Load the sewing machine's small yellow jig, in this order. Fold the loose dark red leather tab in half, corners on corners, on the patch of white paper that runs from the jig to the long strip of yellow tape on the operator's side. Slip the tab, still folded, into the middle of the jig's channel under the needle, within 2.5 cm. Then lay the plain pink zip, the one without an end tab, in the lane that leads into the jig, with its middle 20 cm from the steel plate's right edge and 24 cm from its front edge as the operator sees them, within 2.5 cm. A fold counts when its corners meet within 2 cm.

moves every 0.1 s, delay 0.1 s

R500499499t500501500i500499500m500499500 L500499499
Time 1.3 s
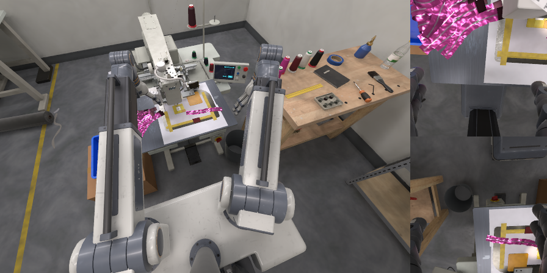C560 R552640373500600500406500465126t500425646i512574647m488574647e549586349 L428649379499600500594501534126t500575645i512426647m488426647e433593355

R496501500t500509500i500491500m500491500
R491505503t500512500i500488500m500488500
R484510506t500511499i500489499m500489499
R477514508t500508499i500490499m500490499
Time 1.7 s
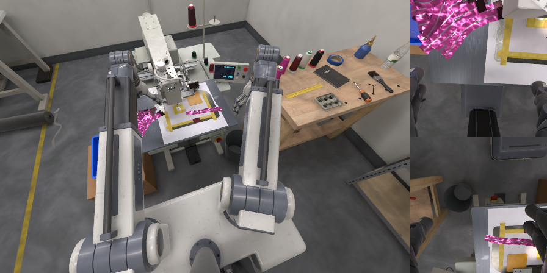C560 R550642374500600500406500465111t500435646i512563647m488563647e547587349 L428649379499600500594501534126t500575645i512426647m488426647e433593355

R474517510t500506500i500489500m500489500
R473518510t500506500i500488500m500488500
R473517511t500506500i500488500m500488500
R472517510t500507500i500488500m500488500
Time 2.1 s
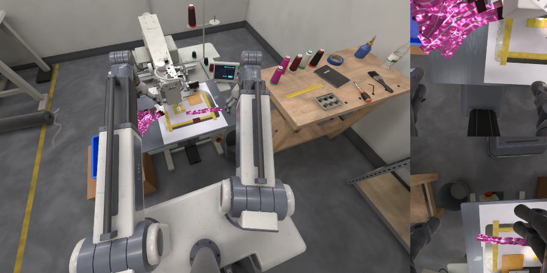C560 R539650378500600500406500465089t500444646i512549647m488549647e539593353 L428649379499600500594501534126t500575645i512426647m488426647e433593355

R472517510t500508500i500488500m500488500
R473517510t500509500i500489500m500489500
R473517511500501501500t500509500i500495500m500495500
R473518511t500509500i500496500m500496500
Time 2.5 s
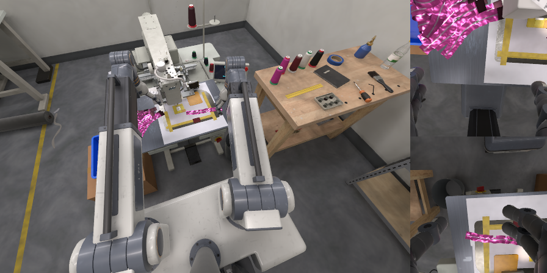C560 R525659383500600499406500466063t500455646i512535647m488535647e528600359 L428649379499600500594501534126t500575645i512426647m488426647e433593355

R473518510t500509500
R473517510t500501500
R473517510t500504499i500494499m500494499
R473517510t500501500i500499500m500499500
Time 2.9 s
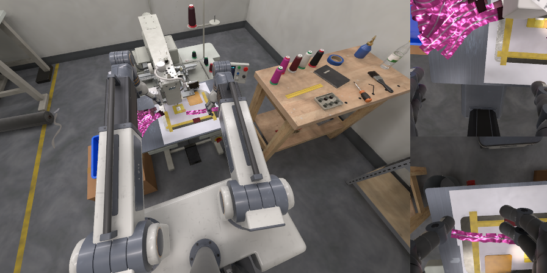C560 R514667388500600499406500466054t500461645i512532646m488532646e519607364 L428649379499600500594501534126t500575645i512426647m488426647e433593355

R473518510t500506500i500497500m500497500
R473517511t500503500i500502500m500502500
R473518511i500502500m500502500
R473518510500500501500
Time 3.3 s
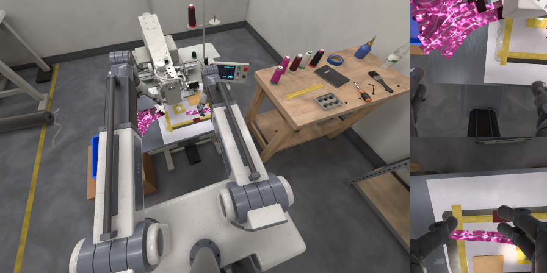C560 R503674392500600499406500466049t500465645i512532646m488532646e512611367 L428649379499600500594501534126t500575645i512426647m488426647e433593355

R475520509
R477522509
R479524508
R481526507
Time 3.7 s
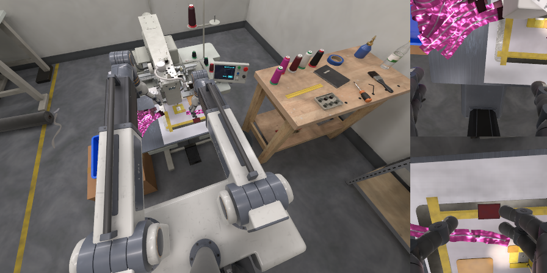C560 R493683396499600499406499466050t500466645i512533646m488533646e503619373 L428649379499600500594501534126t500575645i512426647m488426647e433593355

R484523506
R488517504
R492509502
hold
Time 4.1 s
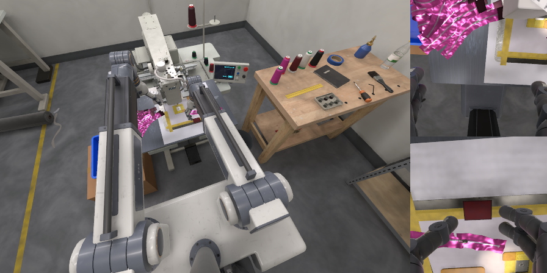C560 R482695401499600499406499466050t500466645i512533646m488533646e492629378 L424652382499600500594501534126t500575645i512426647m488426647e429595357

R500500499
R501499499
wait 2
R500498499
R500497499
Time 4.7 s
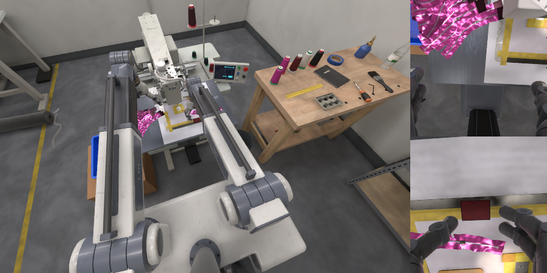C560 R486693399499600499406499466050t500466645i512533646m488533646e496628376 L428649379499600500594501534126t500575645i512426647m488426647e433593355

hold
R501497499
hold
hold
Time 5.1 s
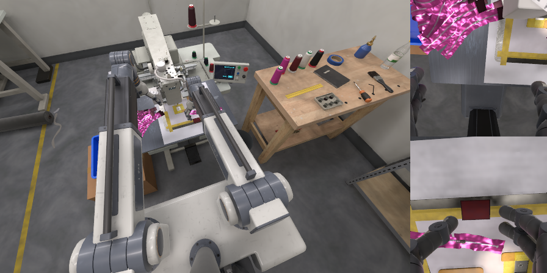C560 R486693399499600499406499466050t500466645i512533646m488533646e497628376 L428649379499600500594501534126t500575645i512426647m488426647e433593355

R500500499t500505500i500495500m500495500
R500502499501501500500t500512500i500488500m500488500
R501503499t500512500
R502504499500501500500t500502500i500499500m500499500
R502504499500501501500t500504499i500497499m500497499
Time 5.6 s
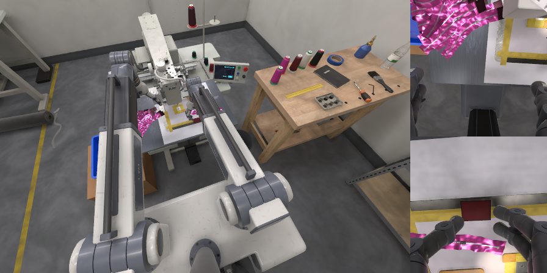C560 R486694399499600500406499467032t500475645i512524646m488524646e497629376 L428649379499600500594501534126t500575645i512426647m488426647e433593355

R501504499t500504500i500496500m500496500
R501504499500501500500t500504500i500497500m500497500
R501505499t500506498i500495499m500495499
R501505499t500500501i500501500m500501500
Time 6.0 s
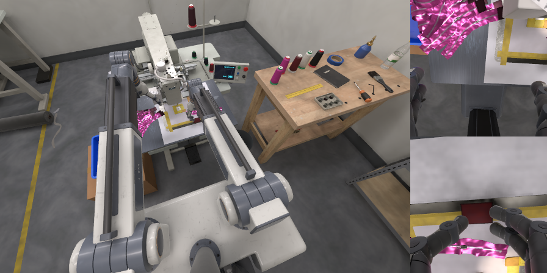C560 R487696399498600500405498468025t500479645i512521646m488521646e497630376 L428649379499600500594501534126t500575645i512426647m488426647e433593355

R501505499t500503500i500498500m500498500
R501504499501501500500t500498501i500501501m500501501
R500502499t500503499i500497500m500497500
R500502499500500500500t500499500i500499500m500499500
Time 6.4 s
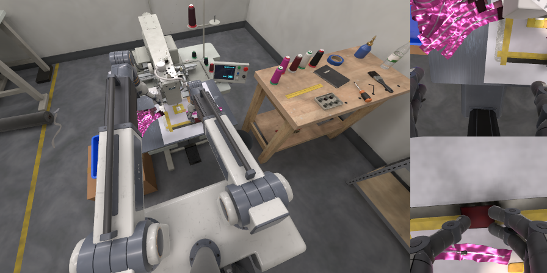C560 R487699399499600500405499469022t500481645i512520646m488520646e497633375 L428649379499600500594501534126t500575645i512426647m488426647e433593355

R500502499
R500502499t500498501
R500502499
R500499499
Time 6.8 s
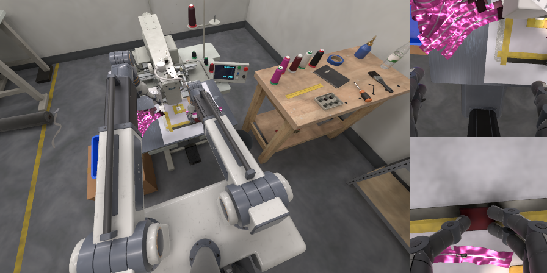C560 R487700399499600500405499469020t500481645i512519646m488519646e497634376 L428649379499600500594501534126t500575645i512426647m488426647e433593355

hold
Rt500498501
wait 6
R499500499500502500500t500498501
R496500499500505500500
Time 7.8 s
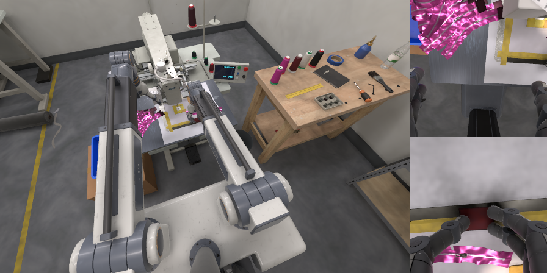C560 R487700399499600500405499470021t500480646i512518646m488518646e497633376 L428649379499600500594501534126t500575645i512426647m488426647e433593355

R492500498500509500500
R488501497500513501500t500499500
R486501497500516501500
R484500497500517501500
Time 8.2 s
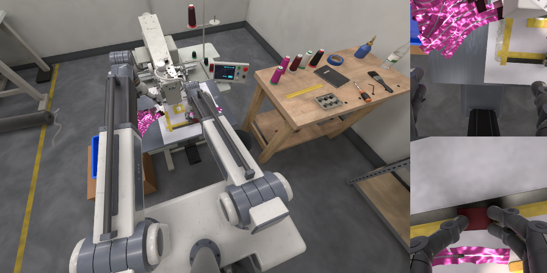C560 R483700398499600500401499487023t500478646i512518646m488518646e494633375 L428649379499600500594501534126t500575645i512426647m488426647e433593355

R483500498500517500500t500501500
R483500500500517500500
R481500501500516501500t500502500
R478500503500515501500
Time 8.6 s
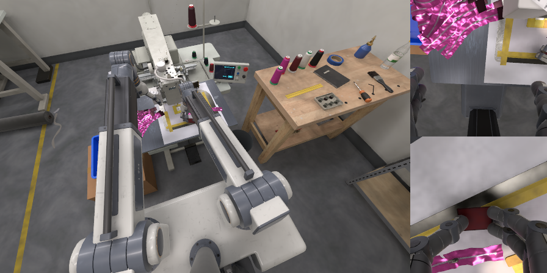C560 R477700398499600501400499508023t500479646i512518646m488518646e489633375 L428649379499600500594501534126t500575645i512426647m488426647e433593355

R478500504500514501500
R479500505500513501500t500501500
R483500504500511501500
R487500503500508501500
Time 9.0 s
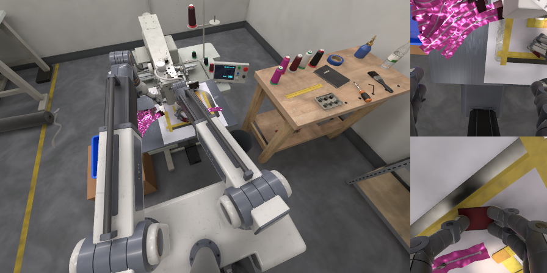C560 R467700400499600501404499529022t500480646i512518646m488518646e480634378 L428649380499600500594501534126t500575645i512426647m488426647e433593355

R492500501
R497500500
hold
hold
Rt500506500i500496501m500496501
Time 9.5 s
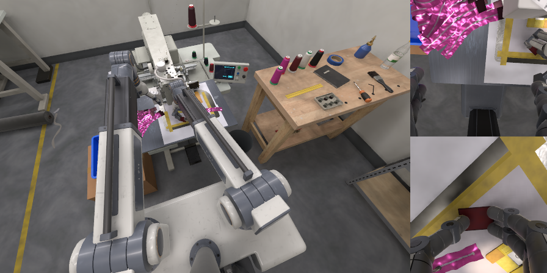C560 R465700400499600501405498532021t500480646i512518646m488518646e479634378 L428649379499600500594501534126t500575645i512426647m488426647e433593355

Rt500505500
Rt500505500i500495500m500495500
Rt500505500i500494500m500494500
Rt500505500i500494500m500494500
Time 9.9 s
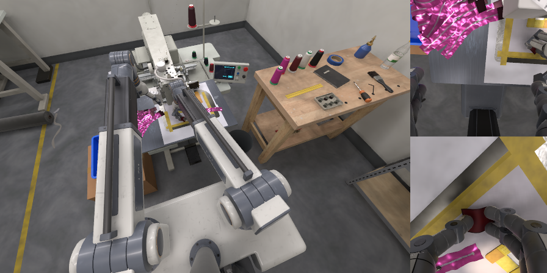C560 R465700400498600501405498532011t500486646i512514647m488514647e479634378 L428649380499600500594501534126t500575645i512426647m488426647e433593355

Rt500505500i500494500m500494500
Rt500505500i500494500m500494500
Rt500505500i500494500m500494500
Rt500505499i500493499m500494499
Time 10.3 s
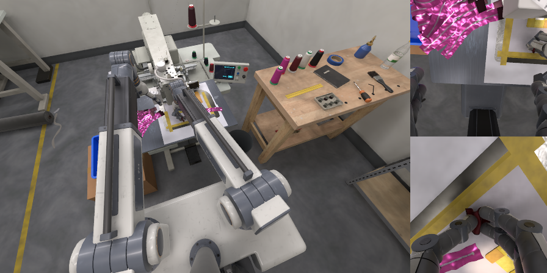C560 R465700400498600501405498532000t500491646i512508647m488508647e479634378 L428649379499600500594501534126t500575645i512426647m488426647e433593355

Rt500506499i500493499m500493499
Rt500503499i500497499m500497499
R500501500t500508497i500494497m500494497
Rt500512494i500491495m500490495
Rt500513494i500490496
R500500499m500490496
R500498499i500491496
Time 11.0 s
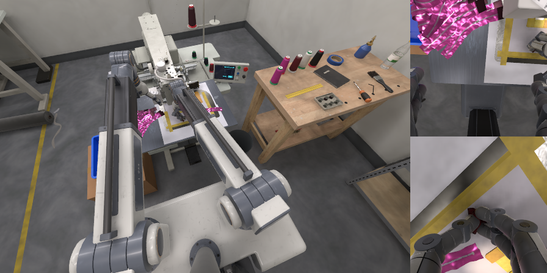C560 R465700401498600501405498532000t500492646i512504647m488505647e479634379 L428649380499600500594501534126t500575645i512426647m488426647e433593355

R500496500
R500495500
R501494499
R501495499
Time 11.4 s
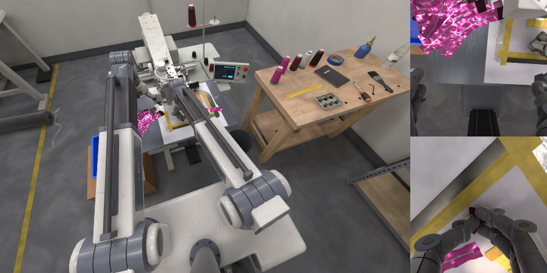C560 R461701403498600501405498532000t500492646i512504647m488504647e474635381 L424652382499600500594501534126t500575645i512426647m488426647e429595357

R500496499
hold
hold
hold
R500498500501500502500
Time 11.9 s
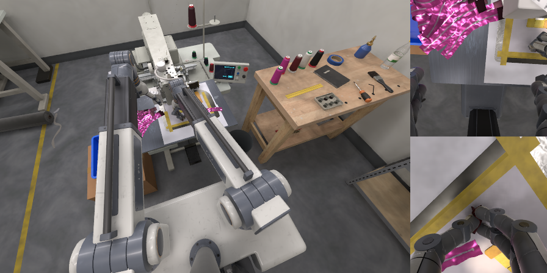C560 R461700403498600501405498532000t500492646i512504647m488504647e474634381 L424652382499600500594501534126t500575645i512426647m488426647e429595357

R500497500502500505500
R500496500503501509500
R498496499504500512500
R497498500505500515500
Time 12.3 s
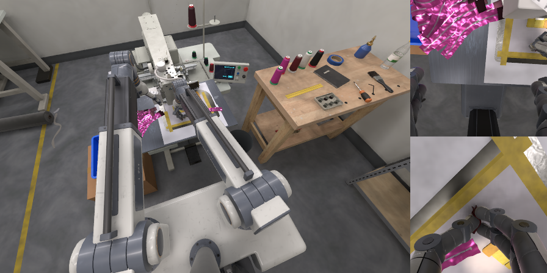C560 R460699403487599505406486532000t500492646i512504647m488504647e480634378 L424652382499600500594501534126t500575645i512426647m488426647e429595357

R496499501506500516500
R495499501506500517500
R494499501507500518500
R495500501507500518500
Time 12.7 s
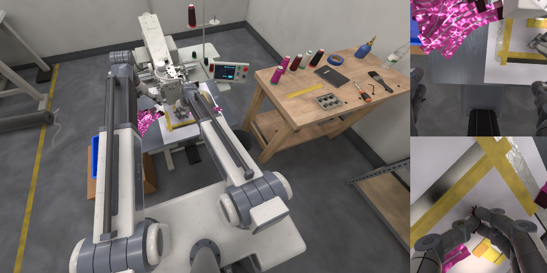C560 R462697402466593511412464530000t500492646i512504647m488504647e492634373 L428649379499600500594501534126t500575645i512426647m488426647e433593355

R496500501506500517500
R498501500505500516500
R501502499505500515500
R503503498505500512500
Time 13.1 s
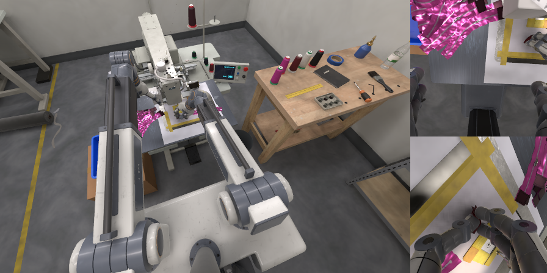C560 R460697402445581518423442527000t500492646i512504647m488504647e501639369 L428649379499600500594501534126t500575645i512426647m488426647e433593355

R504502498503500508500
R507501497502500504500
R509501496
R506501496
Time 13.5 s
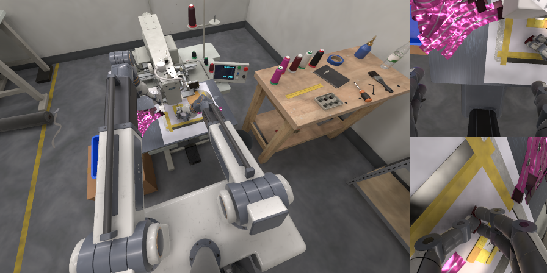C560 R463698402437574522430433524000t500492646i512504647m488504647e508645365 L428649379499600500594501534126t500575645i512426647m488426647e433593355

hold
hold
hold
R502497498497500493500t500508497i500496498m500496498
R505496497494500485500t500486501i500517502m500517502
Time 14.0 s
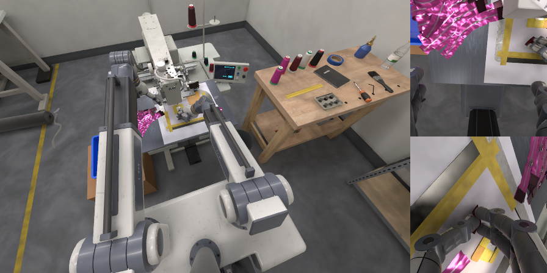C560 R463699401438575521429434524000t500492646i512504647m488504647e509645365 L428649379499600500594501534126t500575645i512426647m488426647e433593355

R506495497493500482500t500464502i500538502m500538502
R506496498494500482500t500459500i500543500m500543500
R507499497494500481500t500462499i500533498m500533498
R508502497493500481500t500461496i500518497m500518497
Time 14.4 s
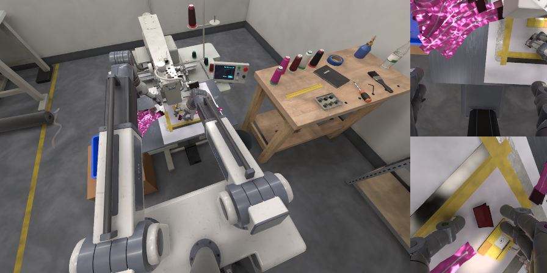C560 R466697400459590514415456529053t500471646i512540649m488541649e502637368 L428649380499600500594501534126t500575645i512426647m488426647e433593355

R508503497493500482500t500463495
R507504497493500482500t500467495
R503505498493500482500t500478496
R500503500494500483500t500499501
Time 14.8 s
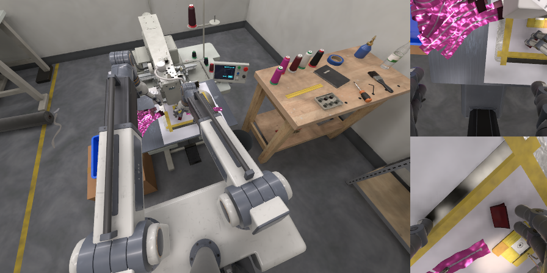C560 R469698399484599505407484532104t500431641i512552647m488553646e491633373 L428649380499600500594501534126t500575645i512426647m488426647e433593355

R499501500496500488500t500514504
R500499499498499493500t500517504
R501496498500498497500
R500494498503497499500
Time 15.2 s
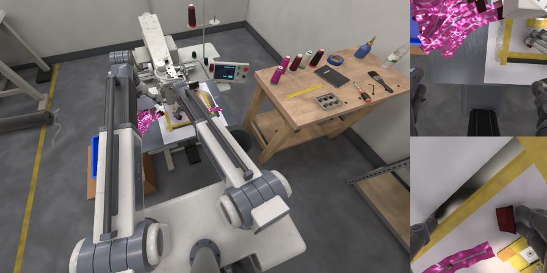C560 R465701401500600500405500531092t500444645i512553646m488553646e477635379 L424652382499600500594501534126t500575645i512426647m488426647e429595357

R500490498505495500500t500502501
R500487499507493501500
R499486498509491501500
R497486497509490501500
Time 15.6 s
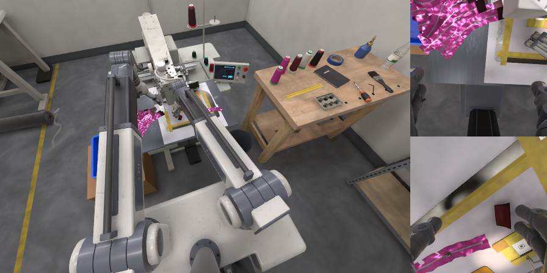C560 R465697401499600508403497524090t500445646i512553646m488553646e478633376 L424652382499600500594501534126t500575645i512426647m488426647e429595357

R495489497509490502500
R493493498510491503500
R491496497510491504500
R489496496510490504500
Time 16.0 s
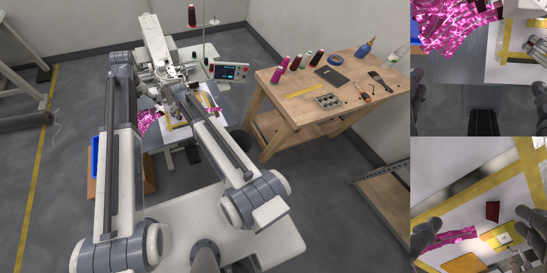C560 R467691399494598521401492509090t500446646i512553646m488553646e483628365 L428649379499600500594501534126t500575645i512426647m488426647e433593355

R489497496510490504500
R489498496510490503500
R489498496509490503500
R489498496509490503500
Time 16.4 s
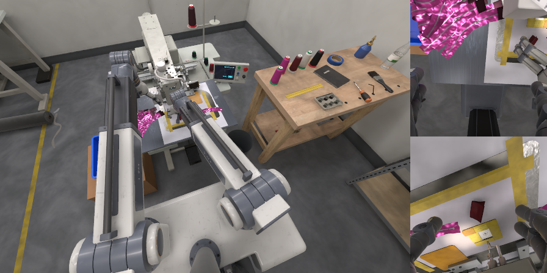C560 R462691397485593533401487493090t500446646i512553646m488553646e484629357 L428649379499600500594501534126t500575645i512426647m488426647e433593355

R489497497510490504500
R490497497510490504500
R491498497509491503500
R492498497507492503500
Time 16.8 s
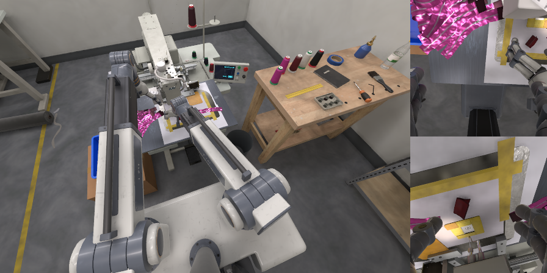C560 R457690397475587542404484476090t500446646i512553646m488553646e486631351 L428649379499600500594501534126t500575645i512426647m488426647e433593355

R493498498505494503500
R496499498504496502500
hold
hold
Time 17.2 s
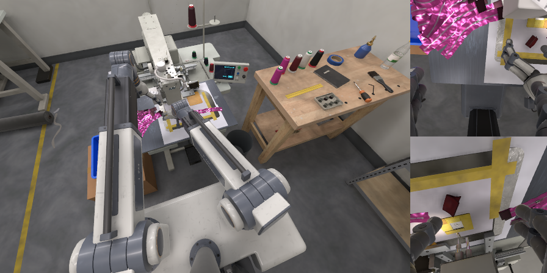C560 R454690396469583546407483468090t500446646i512553646m488553646e487633347 L428649379499600500594501534126t500575645i512426647m488426647e433593355

hold
R497501499500498500500
R494504499501496500500
R491508499501495501500
R490509499501494501500
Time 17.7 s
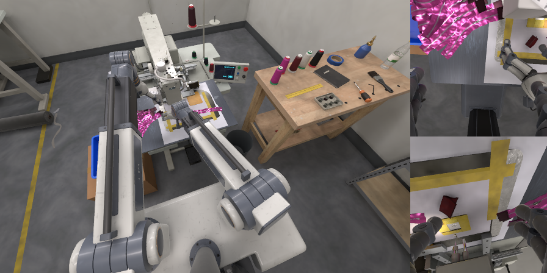C560 R453691396467583546408483465090t500446646i512553646m488553646e487634347 L428649379499600500594501534126t500575645i512426647m488426647e433593355

R492510499501495501500
R496510499
R499509499
R500508499
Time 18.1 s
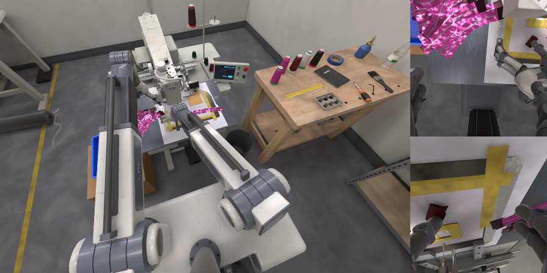C560 R450696396464582545410482459090t500446646i512553646m488553646e486639348 L428649379499600500594501534126t500575645i512426647m488426647e433593355

hold
hold
hold
hold
R500501500
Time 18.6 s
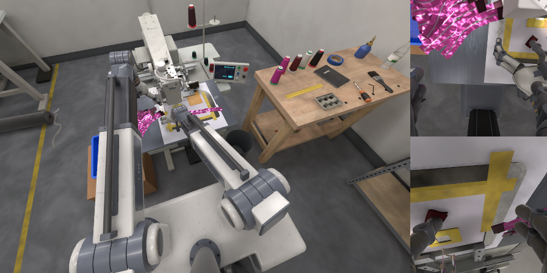C560 R450698396464582545410483459090t500446646i512553646m488553646e485640348 L428649380499600500594501534126t500575645i512426647m488426647e433593355

hold
R500501501499502500500
R499501503499505500500
R497501506500509501500
R496501508500512501500
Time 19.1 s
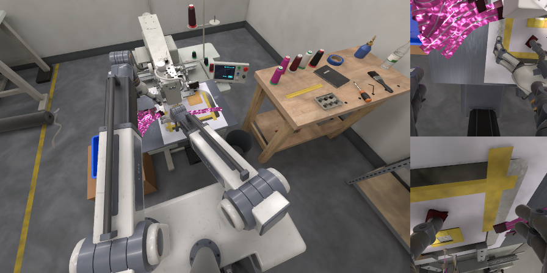C560 R449698397467582547408484464089t500446646i512553646m488553646e484640349 L428649380499600500594501534126t500575645i512426647m488426647e433593355

R496501509500512501500
R497501509500510501500
R497502509501507501500
R497502510502504502500
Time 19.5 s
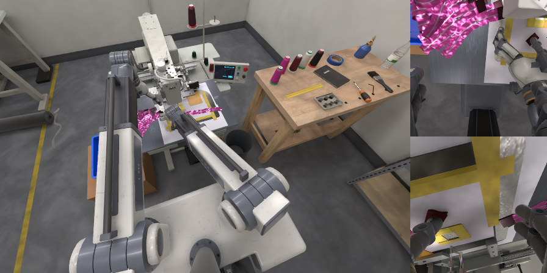C560 R448698401475581552404484479090t500446645i512553646m488553646e478641350 L428649380499600500594501534126t500575645i512426647m488426647e433593355

R496502511502502502500
R496502512503501502500
R495502513503500502500
R496502512503499502500
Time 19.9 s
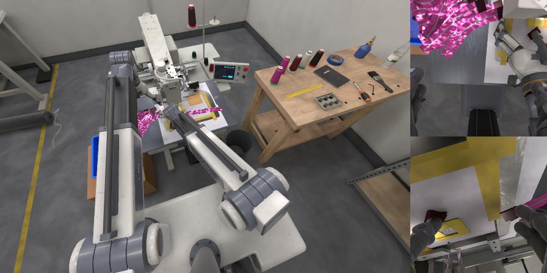C560 R446698405475579556403484480090t500445645i512553646m488553646e476642352 L428649380499600500594501534126t500575645i512426647m488426647e433593355

R498502511504497502500
R501502509504494502500
R504502507503489502500t500501500
R506502506502485503500
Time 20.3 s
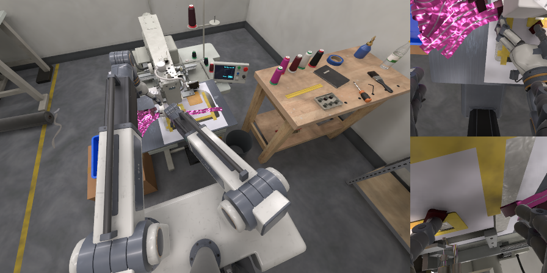C560 R446697409471576558405484472090t500446645i512553646m488553646e478643354 L428649380499600500594501534126t500575645i512426647m488426647e433593355

R507502505501482503500
R509502502501481502500
R510502502501481502500t500498501
R510501503500482503500
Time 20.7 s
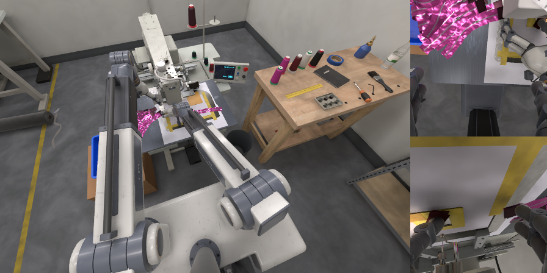C560 R449698410456574550415484449087t500449645i512553646m488553646e488644358 L428649380499600500594501534126t500575645i512426647m488426647e433593355

R509501504500482503500t500496500
R507502504501482503500t500495500
R506501504501483503500t500496500
R505500504501485502500
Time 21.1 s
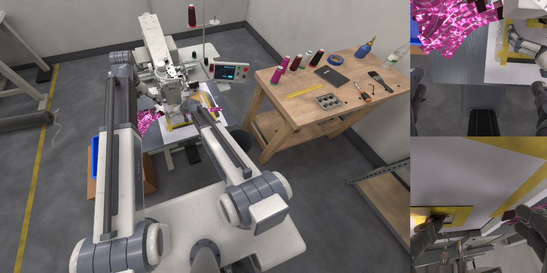C560 R452698411443572539431483429089t500446646i512553646m488553646e497646365 L428649379499600500594501534126t500575645i512426647m488426647e433593355

R504501504500489502500t500497500
R503501502500493502500
R502501501500496501500
hold
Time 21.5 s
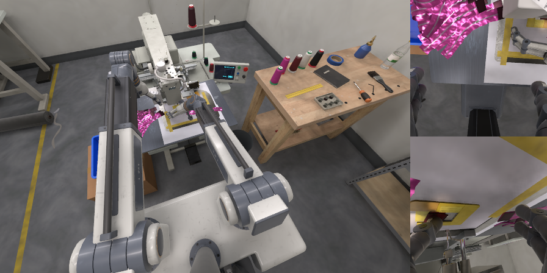C560 R453698412438571533440483422090t500446646i512553646m488553646e500646369 L428649380499600500594501534126t500575645i512426647m488426647e433593355

R500501500
hold
R500498500500500500500t500503500i500495500m500495500
R502495499t500512500i500488500m500487500
R504492498498500501500i500488500m500487500
R509489497i500488500m500488500
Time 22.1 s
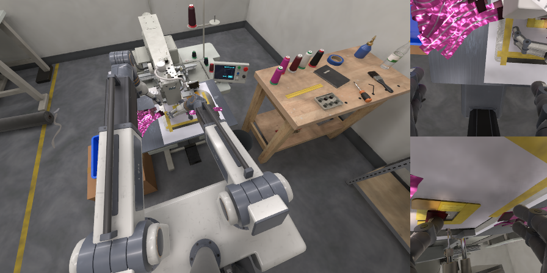C560 R454697412438571533440484422075t500453646i512545646m488545646e501645369 L428649380499600500594501534126t500575645i512426647m488426647e433593355

R513487496499501500500t500505499i500488500m500488500
R518489496497504497500t500504500i500488500m500488500
R522493497494506494500t500507500i500488500m500488500
R527495498491509492500t500512500i500488500m500488500
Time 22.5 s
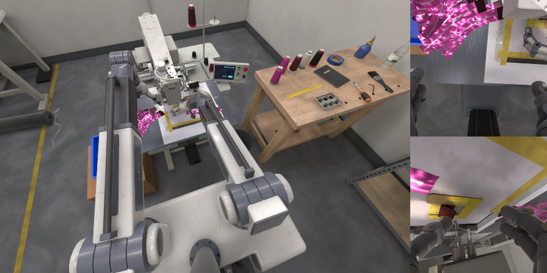C560 R460693411440574532437482425054t500460645i512531647m488531646e505640368 L428649379499600500594501534126t500575645i512426647m488426647e433593355

R531494499490510491500t500512500i500495500m500495500
R533494499490511491500t500512500i500495500m500495500
R532495500490511491500t500501500i500498500m500498500
R528497503490511491500t500503499i500494499m500494499
